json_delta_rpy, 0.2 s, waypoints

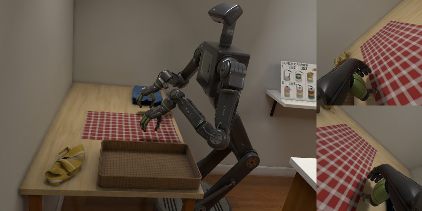R 377 -146 65, 1 -1 -100, 100 1 1, 46, tips 15 16 124, 21 77 125, 4 77 125, -13 78 121, -28 80 109. L 377 138 63, 3 1 -100, -100 -2 -3, 46, tips 15 -17 124, 21 -77 125, 4 -78 125, -12 -78 122, -28 -79 109. Base. Camera 584 1421 722, -16 -91 -38, -98 12 13

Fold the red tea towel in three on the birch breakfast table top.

{"right": {"position": {"x": 0.7, "y": -0.1, "z": -0.9}, "thumb": {"thumb_x": 0.2, "thumb_y": -0.3, "thumb_z": -0.1}, "middle": {"middle_x": 0.4, "middle_y": 0.7, "middle_z": 0.0}, "ring": {"ring_x": 0.0, "ring_y": 0.3, "ring_z": 0.6}, "little": {"little_x": 0.2, "little_y": -0.6, "little_z": -0.1}}, "left": {"position": {"x": 0.1, "y": -0.1, "z": 0.0}, "thumb": {"thumb_x": -0.3, "thumb_y": -0.5, "thumb_z": 0.0}, "index": {"index_x": 0.0, "index_y": -0.1, "index_z": 0.0}, "middle": {"middle_x": -0.3, "middle_y": -0.7, "middle_z": 0.1}, "ring": {"ring_x": 0.0, "ring_y": -0.2, "ring_z": 0.0}, "little": {"little_x": 0.1, "little_y": 0.0, "little_z": 0.0}}, "base": {"forward": -0.1, "left": 0.0, "turn_left": 0.0}}
